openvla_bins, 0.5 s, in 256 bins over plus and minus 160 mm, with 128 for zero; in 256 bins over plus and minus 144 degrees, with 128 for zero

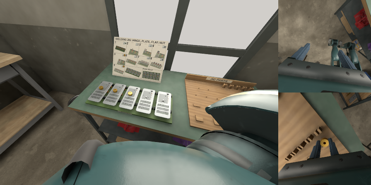R 721 112 503, 1 70 71, 73 48 -48, 26. L -419 167 218, 0 70 72, 92 -27 26, 94. Base. Head -25 46. Camera 482, 0 -70 -72

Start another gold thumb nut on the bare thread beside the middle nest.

52 104 123 128 104 104 31 128 128 128 128 128 128 219 128 128 128 128 128
